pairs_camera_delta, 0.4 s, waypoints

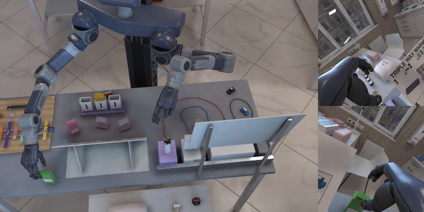R -539 295 1452, 16 77 62, -6 63 -77, 54, tips 15 12 125, 24 81 126, 7 81 125, -10 40 66, -21 39 59. L -1 39 1365, -22 73 65, 28 -59 76, 62, tips 15 -8 124, 24 -85 126, 6 -85 125, -10 -40 66, -22 -39 60. Base. Camera 1520, -1 -56 -83

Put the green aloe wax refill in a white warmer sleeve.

R: position x=+1 y=+10 z=+19 rotation rx=+0.1 ry=-0.4 rz=+0.3 grip=-13 thumb thumb_x=+0 thumb_y=+6 thumb_z=+0 index index_x=+0 index_y=-9 index_z=+0 middle middle_x=+0 middle_y=-7 middle_z=+0 ring ring_x=+0 ring_y=+0 ring_z=-1 little little_x=+0 little_y=+0 little_z=+0 | L: position x=+0 y=+0 z=+0 grip=+1 thumb thumb_x=+0 thumb_y=+1 thumb_z=+0 index index_x=+0 index_y=+0 index_z=+0 middle middle_x=+0 middle_y=+0 middle_z=+0 ring ring_x=+0 ring_y=+0 ring_z=+0 little little_x=+0 little_y=+0 little_z=+0 | base forward=+0 left=+0 turn_left=+0.0
